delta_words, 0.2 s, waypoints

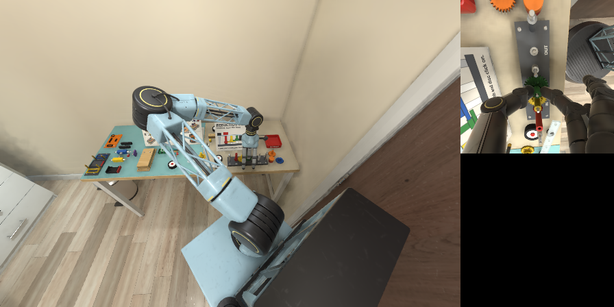R 115 758 630, 0 100 -5, -5 -5 -100, 8, tips 0 -17 175, 30 95 176, 0 14 178, -30 108 170. Base. Camera 1634, 0 77 64, 100 0 0

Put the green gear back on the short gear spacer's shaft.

R down 4 away 1 tipaway 0 close 8t500513495i500500500m500479491r500501500 B500500500
